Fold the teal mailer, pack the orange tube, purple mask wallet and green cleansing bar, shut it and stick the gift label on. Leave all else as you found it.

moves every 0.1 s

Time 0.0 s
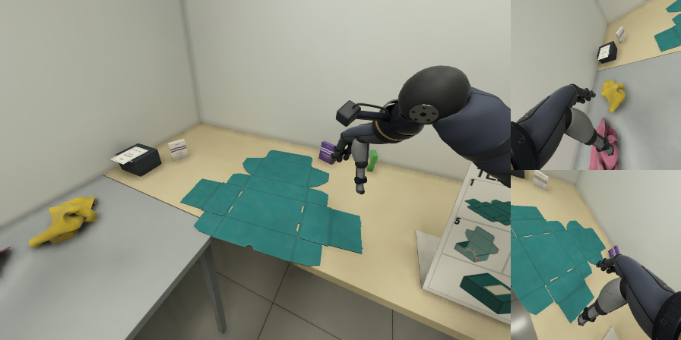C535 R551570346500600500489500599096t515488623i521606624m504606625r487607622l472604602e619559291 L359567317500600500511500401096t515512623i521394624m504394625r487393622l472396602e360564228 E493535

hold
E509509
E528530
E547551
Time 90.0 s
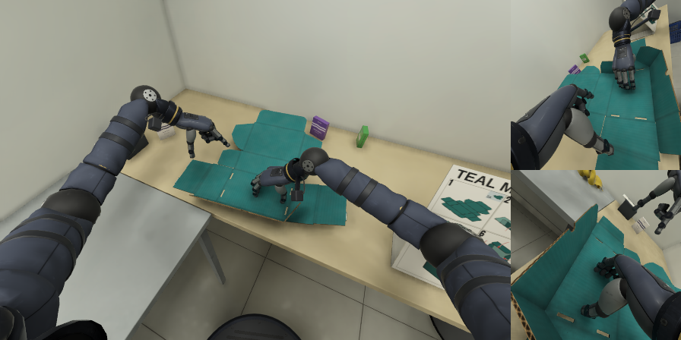C549 R511648349499600501406499534074t515502625i521591626m503592625r487591622l473592608e591600288 L462618375520597489406516470072t515512623i515394624m506456574r490460566l479461560e407595304 E506549

Rt502508501i500499500m500502501 L482491513489485495500
Rt501512500i500495500m500497500 L484496512489485496500e493494500
Rt501520500i499491501m501493500 L486502513490485496500
Rt501528499i499488500m501492500 L490509513490485495500
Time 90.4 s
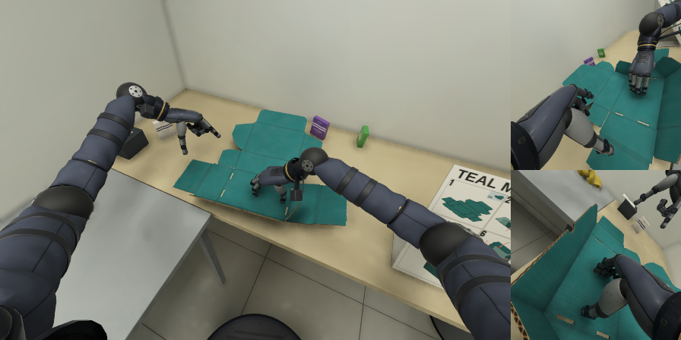C549 R511648349499600501406499534074t515501624i521589626m503591625r487591622l473592608e591600288 L457615378529594480415515450072t515512623i515394624m506456574r490460566l479461560e405592304 E506549

Rt501525499i499491500m501494500 L494515513490484495500
Rt502518500i500493500m500498500 L497519513490484495500
Rt502509500i500498500m500502500 L498521513491484496500
Rt502503500i501500500m500503500 L498522513491484496500
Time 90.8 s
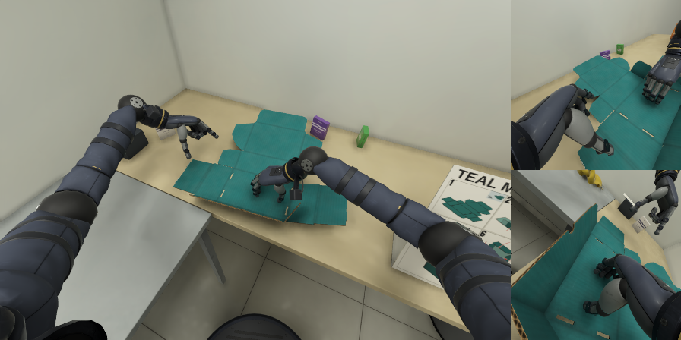C549 R511648348500600500406500535060t514511625i521586626m504586625r487591622l473592608e591600288 L455622383541588475430512429072t515512623i515394624m506456574r490460566l479461560e406595303 E506549

Rt501500500i500501500m500503500 L497521513490484495500
Rt501498500i500502500m500503500 L497521513490484495500
Rt501497500i500503500 L498522513491485496500
Rt501496500 L498521512491485496500
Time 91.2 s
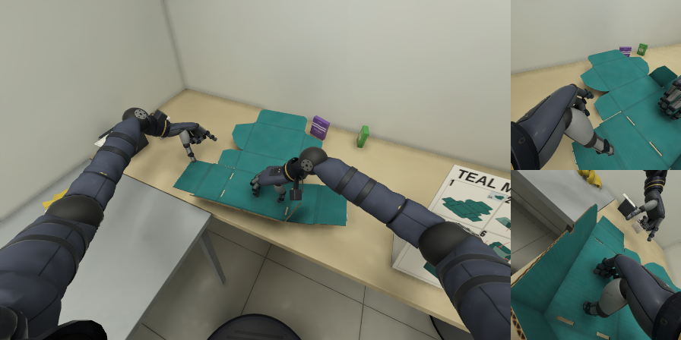C549 R510648348500600500406499535062t514509624i521585625m504589625r487591622l473592608e591600288 L455631388554580474452504412072t515512623i515394624m506456574r490460566l479461560e409598302 E506549

Ri500504500 L498520512491485495500
Rt501496501 L498518510492487496500
Rm500501501 L499514508494490498500
Rt501495501 L500508505497495499500
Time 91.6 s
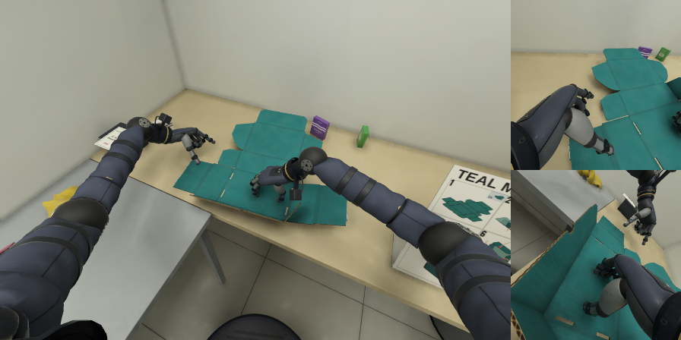C549 R510648348500600500406500535063t514509624i521586625m504589625r487591622l473592608e591600288 L454636391562574476468497405072t515512623i515394624m506456574r490460566l479461560e410600302 E506549

hold
Ri500503500m500502500
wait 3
L500502503
L501503504
